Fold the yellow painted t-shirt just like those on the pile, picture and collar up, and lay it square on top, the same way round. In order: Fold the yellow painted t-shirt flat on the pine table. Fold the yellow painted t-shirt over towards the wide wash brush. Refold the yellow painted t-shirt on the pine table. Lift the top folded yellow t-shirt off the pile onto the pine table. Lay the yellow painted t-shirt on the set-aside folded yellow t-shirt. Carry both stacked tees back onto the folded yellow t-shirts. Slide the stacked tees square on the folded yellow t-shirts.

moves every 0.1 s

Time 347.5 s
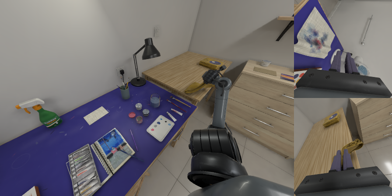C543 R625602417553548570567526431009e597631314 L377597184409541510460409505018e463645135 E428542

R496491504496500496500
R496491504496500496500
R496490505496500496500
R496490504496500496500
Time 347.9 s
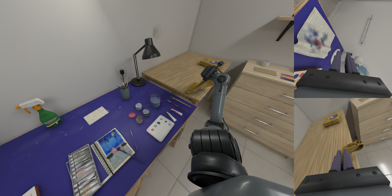C543 R623598419556549567569518430009e595628320 L377597184409541510460409505018e463645136 E428542

R497490504496500496500
R497490504497500497500
R497490504497500497500
R497490503497500497500
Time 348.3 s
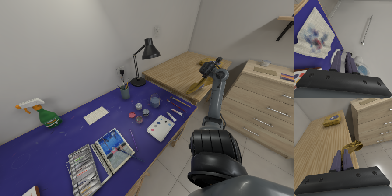C543 R622594420558550565569512429009e593625326 L377597184409541510460409505018e463645135 E428542

R497489503498500498500
R498489503498500498500
R498489502498500497500
R499490502497501497500
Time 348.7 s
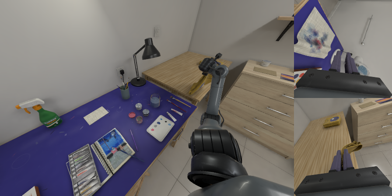C543 R621589421560550563570507429009e591622330 L377597184409541510460409505018e463645135 E428542

R499489502497500497500
R499489501498500498500
R499489501498500498500
R500489500498500497500
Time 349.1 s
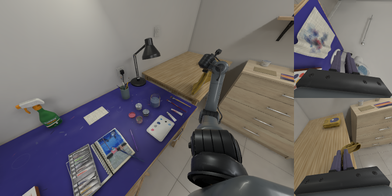C543 R621584422561550561570502428009e590619334 L377597184409541510460409504018e463645136 E428542

R501488500498500498500
R501489500
R501488500499500499500
R501488499
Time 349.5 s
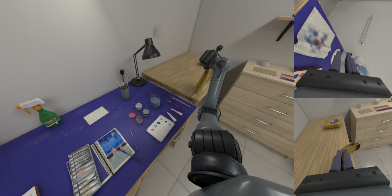C543 R621579422562550560570499428009e588616337 L377597184409541510460409505018e463645135 E428542

R501489499499500499500
R501489499
R502489498
R502489498500500499500
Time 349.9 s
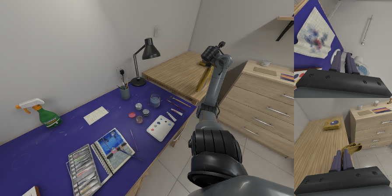C543 R622574421562550560570499428009e587613340 L377597184409541510460409505018e463645136 E428542

R502490498
R502490498499500499500
R502490499
R502491499499501499500
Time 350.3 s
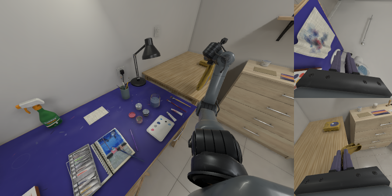C543 R623569420563550559570497428009e586610342 L377597184409541510460409505018e463645136 E428542

R502492498
R502492498
R501493499
R501496499
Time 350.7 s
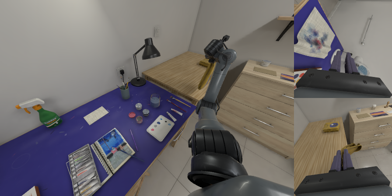C543 R623566420563550559569497428009e586608343 L377597184409541510460409504018e463645136 E428542

hold
hold
hold
hold
hold
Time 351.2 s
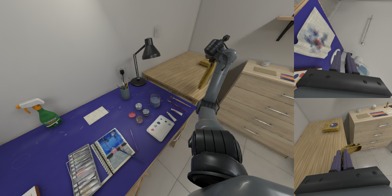C543 R624566420563550559569497428009e586608343 L377597184409541510460409505018e463645136 E428542

hold
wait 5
R500498500
R501496499
R502495499
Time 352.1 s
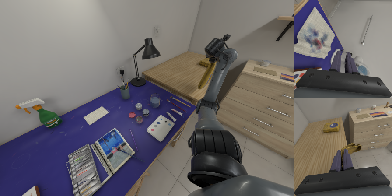C543 R624565419563550559569497428009e585608344 L377597184409541510460409505018e463645136 E428542

R502495499
R502495498
R502495498
R501494498
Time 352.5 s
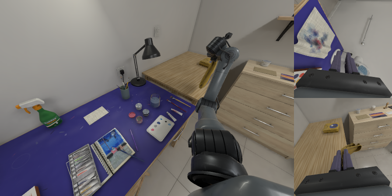C543 R625563419563550559569497428009e585606344 L377597184409541510460409505018e463645136 E428542

R501495498
R502495498
R502496499
hold
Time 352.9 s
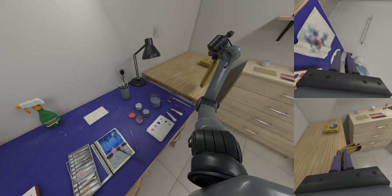C543 R625561418563550559569497428009e585605345 L377597184409541510460409505018e463645136 E428542

R500499500
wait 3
B500499500
B498495500
B495489500
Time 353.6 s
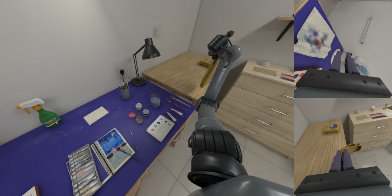C543 R625562418563550559569497428009e585605345 L377597184409541510460409505018e463645136 E428542

B493482500
B491476500
B488470500
B486464500
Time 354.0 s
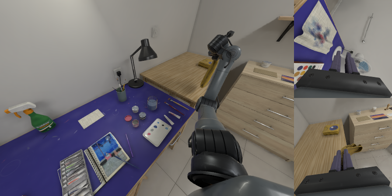C543 R625561418563550559569497428009e585605345 L377597184409541510460409505018e463645136 E428542

B484459500
B482455500
B480450500
B478446500
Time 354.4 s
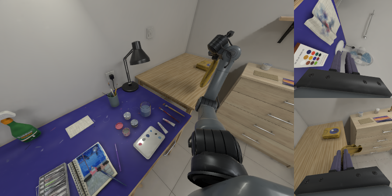C543 R625561418563550559569497428009e585605345 L377597184409541510460409505018e463645136 E428542

B477443500
B476440500
B475437500
B475436500
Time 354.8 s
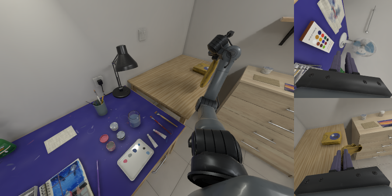C543 R625561418563550559569497428009e585605345 L377597184409541510459409505018e463645136 E428542

B474435501
B474434501
B474435500
B475436500
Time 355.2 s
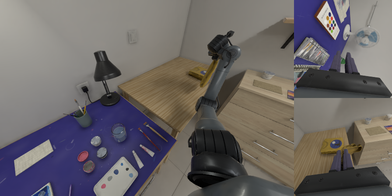C543 R625561418563550559569497428009e585605345 L377597184409541510459409505018e463645135 E428542

B475438500
B476440500
B477443500
B477446500
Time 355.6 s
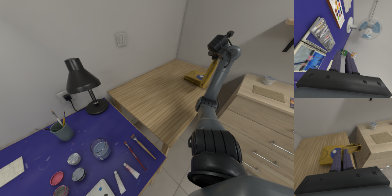C543 R625561418563550559569497428009e585605345 L377597184409541510459409504018e462645135 E428542

B477451500
B478456500
B480461500
B483466500
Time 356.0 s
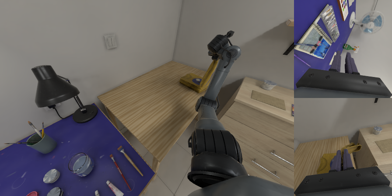C543 R625561418563550559569497428009e585605345 L377598184409541510459409504018e462645135 E428542

B486471500
B489477500
hold
hold
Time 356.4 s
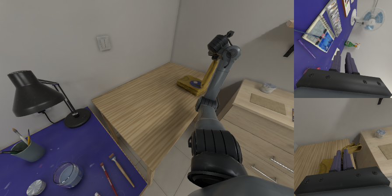C543 R625560418564550559569497428009e584605344 L378598184409541510459409504018e462645135 E428542

hold
hold
hold
hold
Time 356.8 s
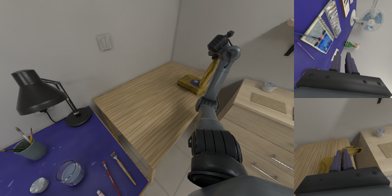C543 R625562418563550559569497428009e585605345 L377597184409541510460409505018e463645136 E428542

hold
hold
hold
hold
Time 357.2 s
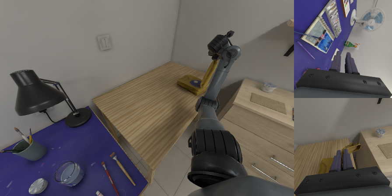C543 R625561418563550559569497428009e585605345 L377597184409541510460409505018e463645136 E428542

hold
hold
hold
hold
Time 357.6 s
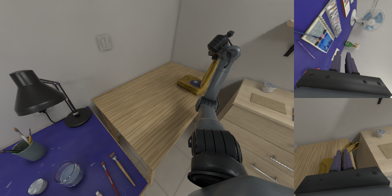C543 R625561418563550559569497428009e585605345 L377597184409541510459409504018e463645136 E428542

hold
hold
hold
hold
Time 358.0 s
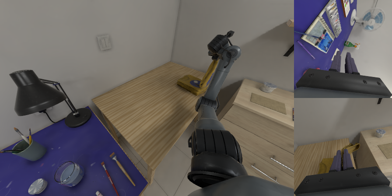C543 R625561418563550559569497428009e585605345 L377597184409541510459409505018e463645136 E428542

hold
hold
hold
hold
